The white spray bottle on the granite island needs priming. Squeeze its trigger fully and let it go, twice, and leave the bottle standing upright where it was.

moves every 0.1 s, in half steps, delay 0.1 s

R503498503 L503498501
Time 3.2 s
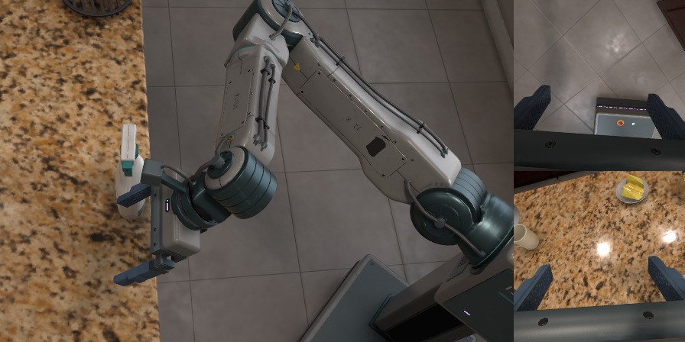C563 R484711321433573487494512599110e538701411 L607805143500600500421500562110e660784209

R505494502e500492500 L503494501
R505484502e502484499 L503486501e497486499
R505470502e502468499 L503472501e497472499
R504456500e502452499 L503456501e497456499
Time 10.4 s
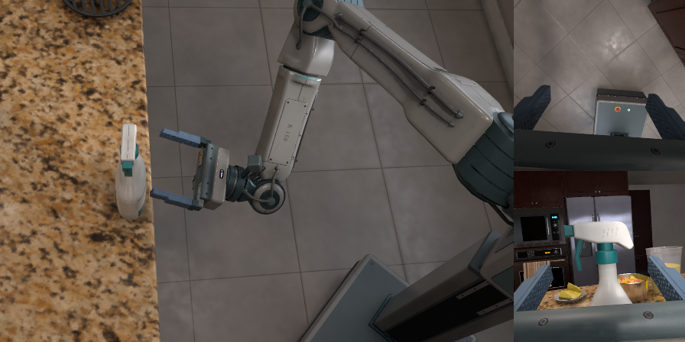C563 R492753373406467507507500600110e565707430 L607762143500600500421500562110e660741209

R411484503502488510500
R428478502
R447478501
R468484502
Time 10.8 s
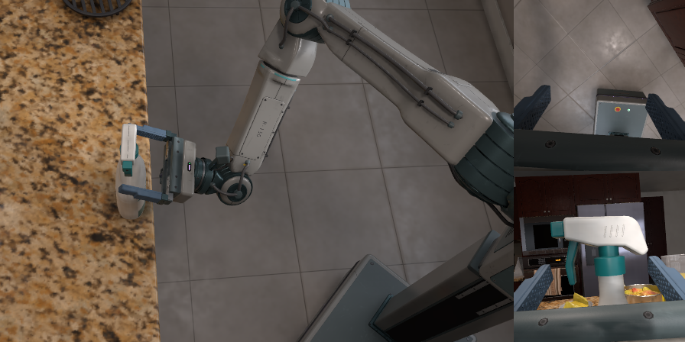C563 R477751373407462500500500600110e557704426 L607762143500600500421500562110e660741209

hold
R496494501
hold
hold
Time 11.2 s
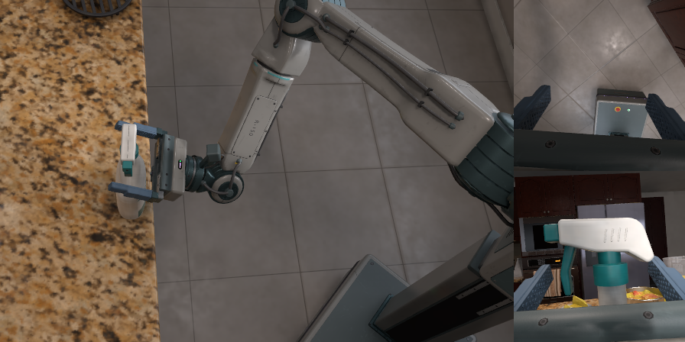C563 R475751373407462500500500600110e555703425 L607762143500600500421500562110e660741209

hold
R503496501500498500460
R503496501498498501460
R503496501498500501460
R504496500500500500500
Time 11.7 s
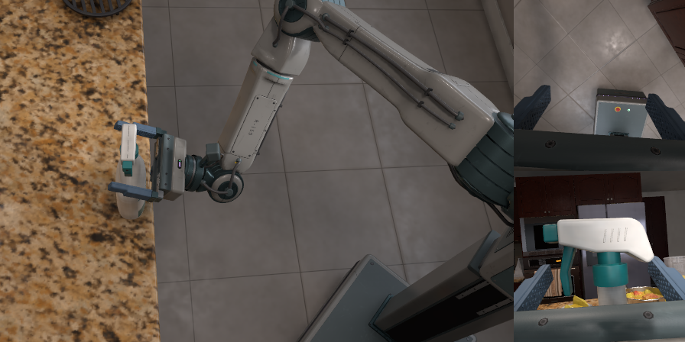C563 R475751373407462500499500600110e555703425 L607762143500600500421500562110e660741209

hold
R504496500500500500460
R503496501500500500460
R503496501500500500490
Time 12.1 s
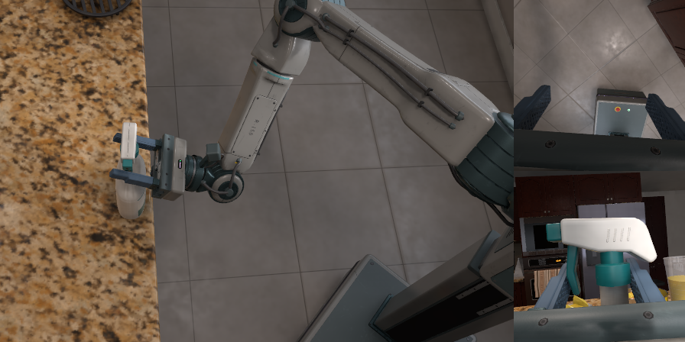C563 R475751373407462500500500600054e555703425 L607762143500600500421500562110e660741209

R502494499498500501490
R504494500498500501490
R504494500498500501490
R504494500498500501490
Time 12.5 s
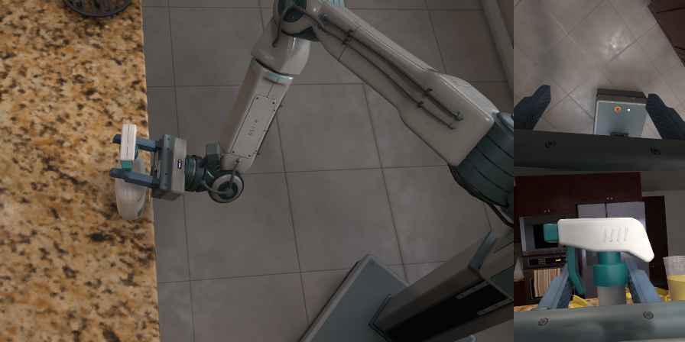C563 R475751373407462500500500600055e555702425 L607762143500600500421500562110e660741209

R504494500498500501490
R504494500498500501490
R504494500498500501490
R503494501498500501490
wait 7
R504494500499500503523
hold
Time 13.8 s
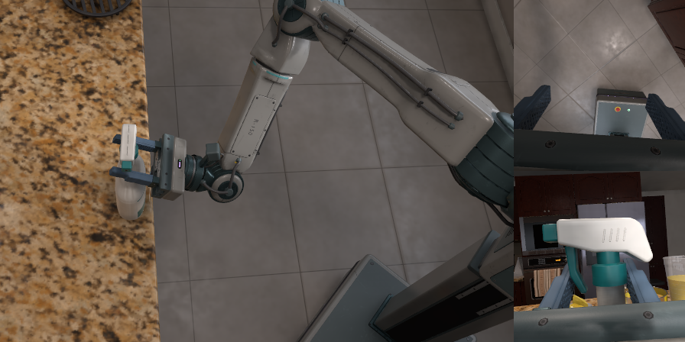C563 R475751373407463500500500600053e555702425 L607762143500600500421500562110e660741209

hold
hold
R503496501500500500500
hold
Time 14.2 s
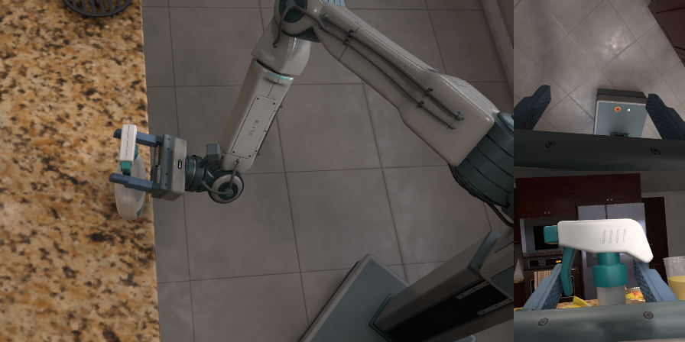C563 R475750373408462500500500600076e555703425 L607762143500600500421500562110e660741209

R504496500500500500460
R504496500500500500460
R504496500500500500460
hold
R503494501500500500460
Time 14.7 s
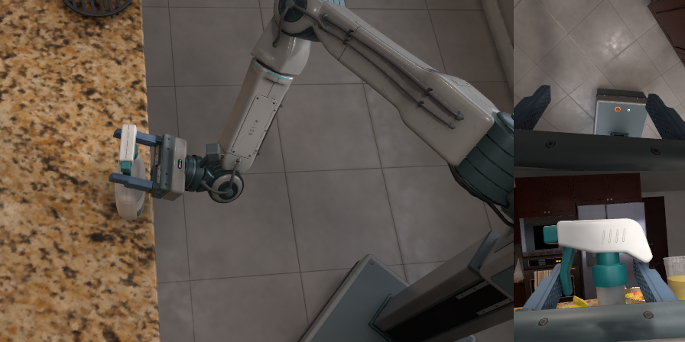C563 R475750373407462500500500600073e555703425 L607762143500600500421500562110e660741209

R503496501500500500474
hold
R504494500
hold
hold
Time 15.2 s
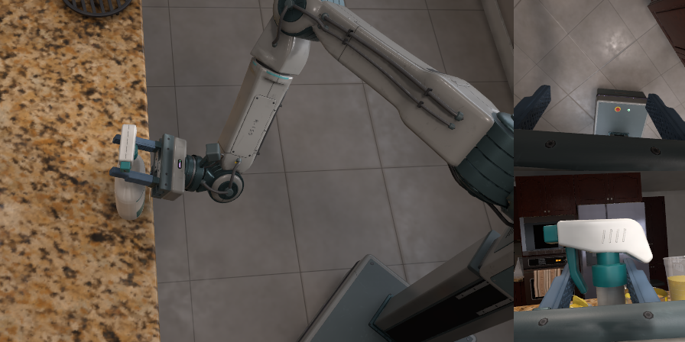C563 R475750373407462500500500600053e555702425 L607762143500600500421500562110e660741209

R504494500498500501540
R504494500498500501540
R504494500498500501540
R504494500498500501540
R503494501498500501540
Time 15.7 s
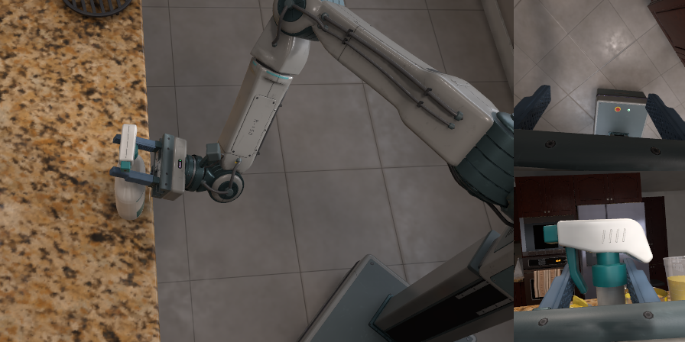C563 R475750373407462500500500600057e555702425 L607762143500600500421500562110e660741209

R503496501500500500540
R503496501500500500519
hold
R507498502
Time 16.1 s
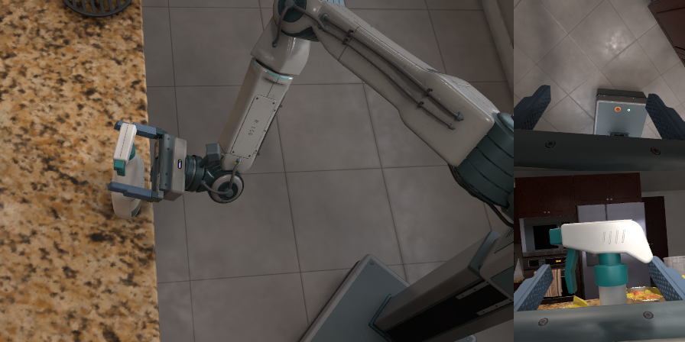C563 R475750373407462500500501600110e555702425 L607762143500600500421500562110e660741209

R522502500
R545510500
R578514497500504496500
R608516496499508487500
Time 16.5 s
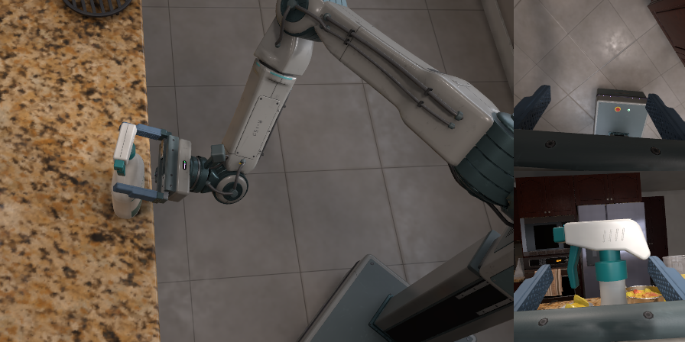C563 R480752373407463500500500600110e558704427 L607762143500600500421500562110e660741209

R623508491498514477500
R624498488497518471500
R612486484498520468500
R595480485498518473500
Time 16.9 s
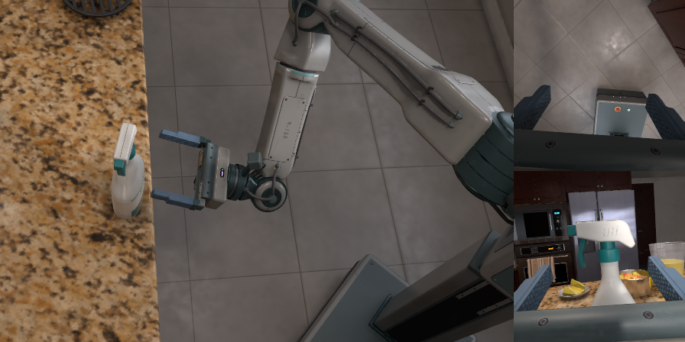C563 R496753372404473507507501600110e562703429 L607762143500600500421500562110e660741209

R564482488499512481500
R536488494
hold
R509494501
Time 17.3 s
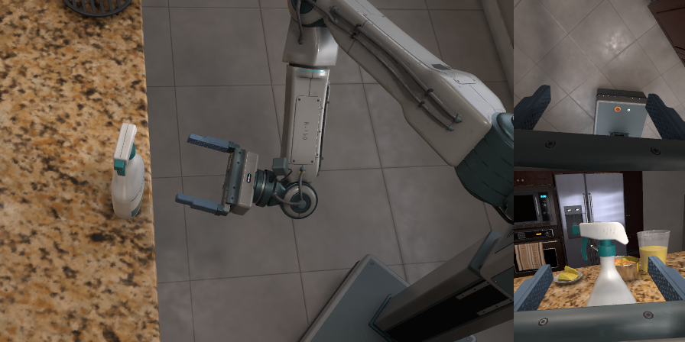C563 R506751370402484513514501599110e560700430 L607762143500600500421500562110e660741209

hold
hold
hold
hold
hold
